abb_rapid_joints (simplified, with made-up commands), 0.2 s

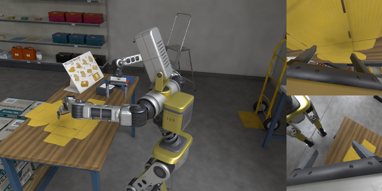R joints 112 26 -96 102 -47 69 -83, 345 28 1069, -26 43 -87, 47 84 28, 110. L joints 89 26 -110 59 88 -39 20, 682 168 877, 54 -18 -82, 32 95 0, 110. Torso joints 389. Base. Camera -433 944 1723, 47 -74 -48, -84 -54 3
T_ROB_R: MoveAbsJ [112.0,26.0,-95.8,102.2,-47.3,69.4,-83.4], v10, fine, tool0;
T_ROB_R: g_MoveTo 110.0;
T_ROB_L: MoveAbsJ [89.1,26.1,-109.5,59.5,87.5,-38.9,20.5], v10, fine, tool0;
T_ROB_L: g_MoveTo 110.0;
Set_torso [388.8];
Set_base [0.0,0.0,0.0];

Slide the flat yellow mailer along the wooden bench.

T_ROB_R: MoveAbsJ [106.7,24.5,-96.2,104.1,-41.5,56.4,-71.1], v300, fine, tool0;
T_ROB_L: MoveAbsJ [89.2,26.2,-109.5,59.6,87.6,-39.0,20.4], v10, fine, tool0;
Set_torso [387.3];
